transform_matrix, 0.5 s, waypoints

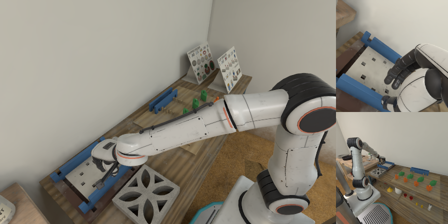R 596 326 125, 12 1 -99, 99 11 12, 25, tips 21 43 176, 33 90 178, 9 89 178, -14 57 90, -30 54 82. Base. Camera 165 440 736, 52 -58 -63, -74 -67 1
matrix: -0.111 0.986 0.121 0.596 0.994 0.111 0.010 0.326 -0.004 0.121 -0.993 0.125; gripper: 0.025; thumb: 0.021 0.043 0.176; index: 0.033 0.090 0.178; middle: 0.009 0.089 0.178; ring: -0.014 0.057 0.090; little: -0.030 0.054 0.082
base: 0.000 0.000 0.000

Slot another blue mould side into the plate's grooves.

matrix: -0.116 0.984 0.136 0.662 0.993 0.116 0.011 0.152 -0.005 0.137 -0.991 0.145; ring: -0.014 0.057 0.094; little: -0.030 0.055 0.084
